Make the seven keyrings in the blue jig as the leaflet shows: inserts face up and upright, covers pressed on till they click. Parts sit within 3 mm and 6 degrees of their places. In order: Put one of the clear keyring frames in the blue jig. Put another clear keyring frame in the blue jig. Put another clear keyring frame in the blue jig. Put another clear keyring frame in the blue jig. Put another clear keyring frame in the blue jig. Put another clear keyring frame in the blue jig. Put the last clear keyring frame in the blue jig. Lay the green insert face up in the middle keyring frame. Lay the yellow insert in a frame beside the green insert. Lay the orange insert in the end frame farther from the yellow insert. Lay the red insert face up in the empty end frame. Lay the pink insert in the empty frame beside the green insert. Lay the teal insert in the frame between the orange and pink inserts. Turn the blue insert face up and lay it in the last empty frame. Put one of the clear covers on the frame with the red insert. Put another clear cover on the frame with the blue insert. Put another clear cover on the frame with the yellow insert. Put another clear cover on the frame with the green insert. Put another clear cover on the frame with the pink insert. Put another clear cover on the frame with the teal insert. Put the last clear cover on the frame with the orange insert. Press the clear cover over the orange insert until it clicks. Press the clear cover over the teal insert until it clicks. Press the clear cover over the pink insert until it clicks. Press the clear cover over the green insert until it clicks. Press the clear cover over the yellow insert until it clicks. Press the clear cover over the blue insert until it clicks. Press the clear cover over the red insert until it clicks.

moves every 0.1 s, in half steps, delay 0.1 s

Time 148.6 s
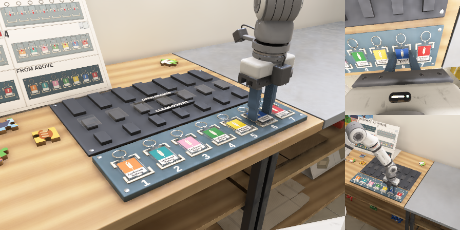C528 R549579395502600501582498558034e545442344

hold
hold
hold
hold
R500488500
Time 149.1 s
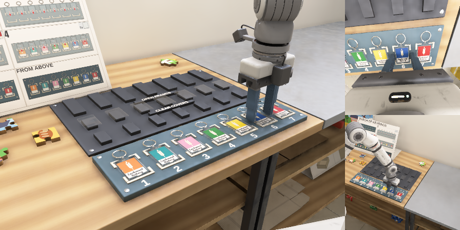C528 R549579395502600501582498558044e545442344

R499478503
R494474519
R487476541
R480486567
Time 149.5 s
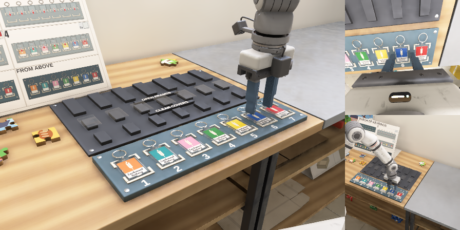C528 R548575398502600501582498558044e545440343

R473494584499500503500
R471500594
R471500594
R470500592
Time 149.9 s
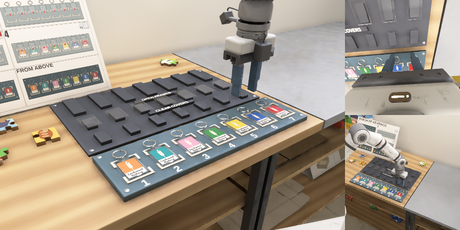C528 R543574416501600500582499558044e543447349

R472500591500500500500
R475504582
R481508569501500502500
R484512549
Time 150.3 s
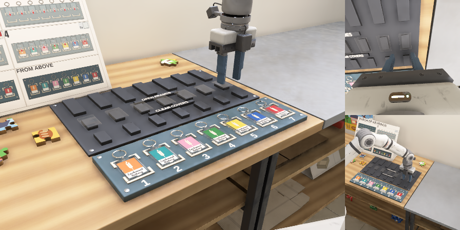C528 R537574434501600499582500558044e540458358

R488514532
R494512517
R499506509
R500502504
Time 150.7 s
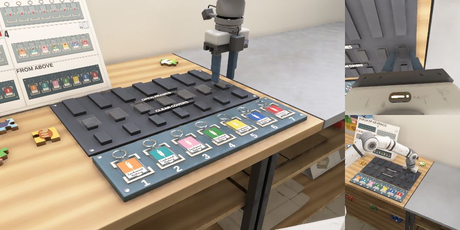C528 R535577441500600500582500558044e539466363

hold
hold
hold
R502504499
R500508500
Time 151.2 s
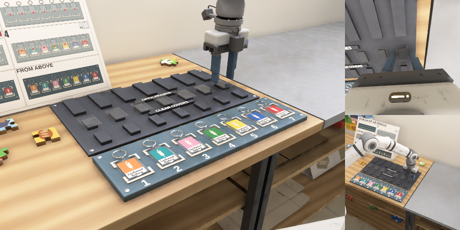C528 R535577441500600500582500558044e539466363

R499510498
R499508498
R500508500
R500506500
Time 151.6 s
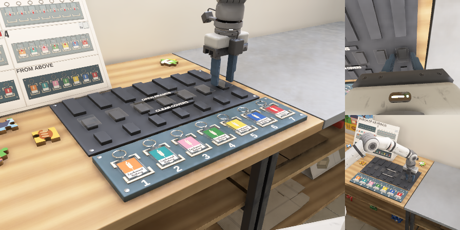C528 R535579441500600500582500558044e539467364

hold
hold
hold
R502500499500500500490
hold
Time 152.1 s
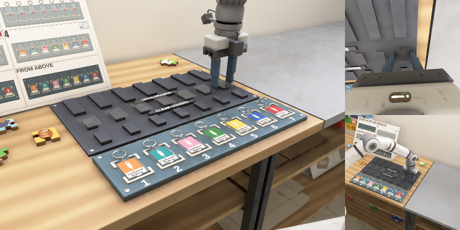C528 R535580441500600500582500558044e539468364

hold
hold
R500500500500500500497
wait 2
R500492500500500500496
R501482497500500500509
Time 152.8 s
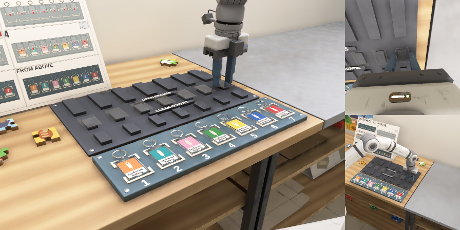C528 R536580441500600500582500558034e539468364

R510474486
R521472471
R537478450
R548490433
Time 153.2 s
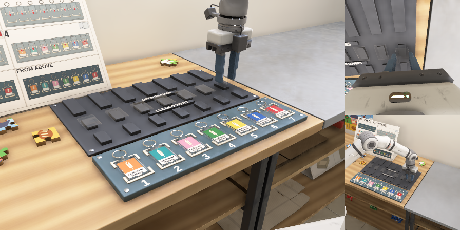C528 R538575438500600500582500558035e540463361

R555496422
R557498422
R557500424
R555500424
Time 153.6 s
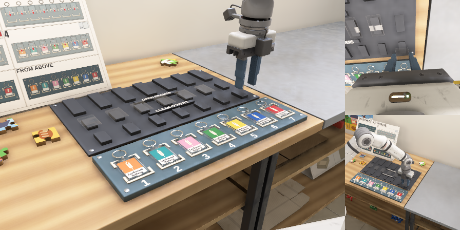C528 R548574422500600500582500558035e546452353

R548502433
R541506442
R530512459
R520512473
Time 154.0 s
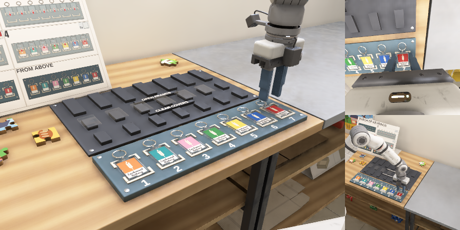C528 R558575408500600500582500558035e551445347

R512510485
R505506492
hold
hold
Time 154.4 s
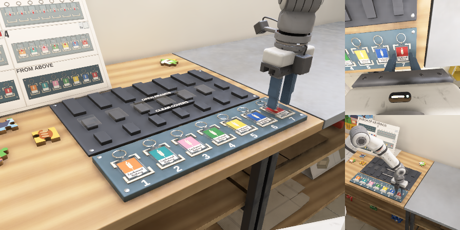C528 R561577404500600500582500558035e553445347

R500500500
hold
R500502500
R500506500
R500508500
R500508500
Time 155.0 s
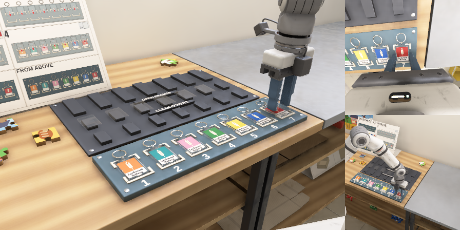C528 R561578404500600500582500558035e553445347

R500506500
R500504500
R500502500
hold
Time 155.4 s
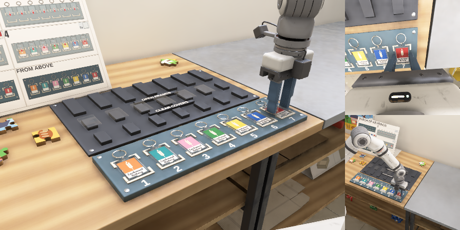C528 R561579404500600500582500558035e553446348

hold
R500500500500500500510
hold
hold
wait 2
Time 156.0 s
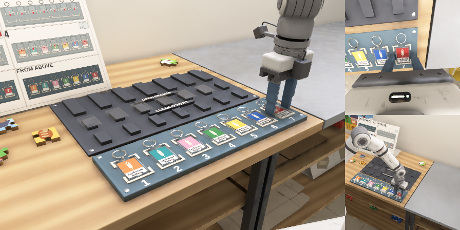C528 R561579404500600500582500558045e553446348

hold
R500488500
R496478501
R483474511
R464476524
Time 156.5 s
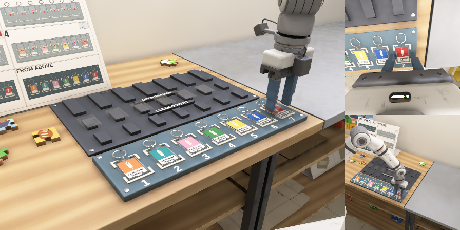C528 R561577404500600500582500558045e553445347

R444484540
R427494550
R420500555
R419500557
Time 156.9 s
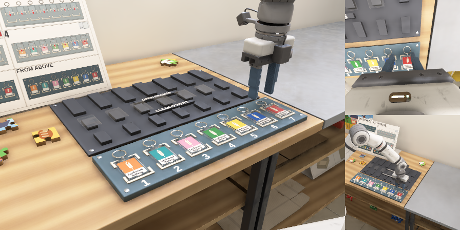C528 R550573412500600500582500558045e547446349

R421498557
R422500554
R431504549
R440508541
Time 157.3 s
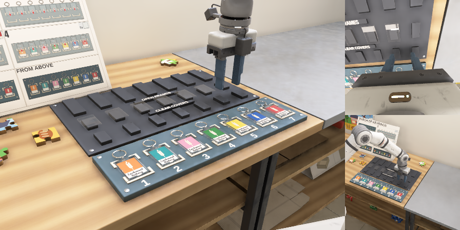C528 R533573424500600500582500558045e537453354

R458512530
R473514520
R484512510
R493508505
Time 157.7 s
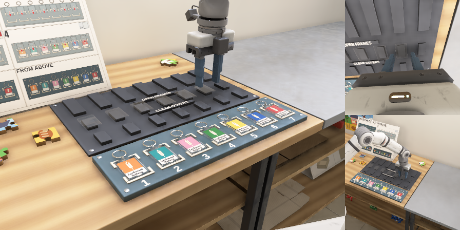C528 R524576431500600500582500558045e532460358

R496502501
hold
hold
hold
R502504499
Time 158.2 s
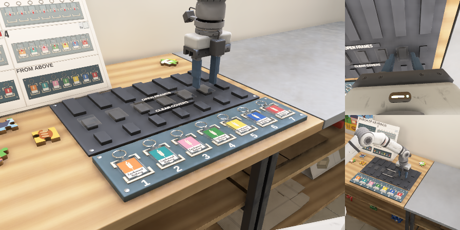C528 R523577432500600500582500558045e532461359

R500508500
R500510500
R500510500
R500508500
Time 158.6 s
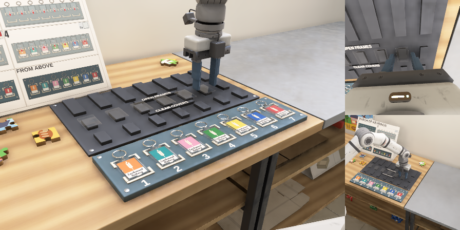C528 R523578432500600500582500558045e532461359

hold
R500502500
hold
hold
hold
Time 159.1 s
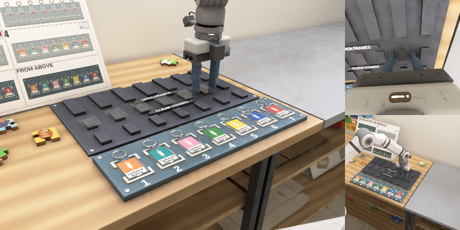C528 R523580432500600500582500558045e532462360

R500498500500500500489
hold
hold
hold
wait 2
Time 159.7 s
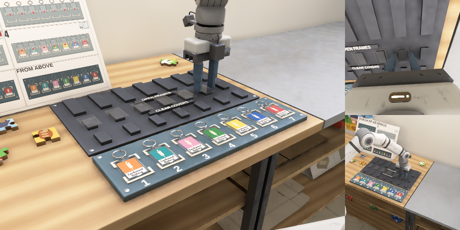C528 R523580432500600500582500558035e532462360

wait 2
R500492500
R503484497
R510474486
R521472471
R537480450
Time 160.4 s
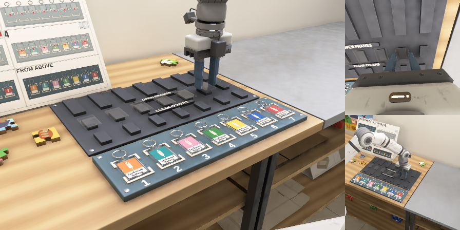C528 R523577431500600500582500558035e532459358

R550490433
R555496424
R555498422
R555500422
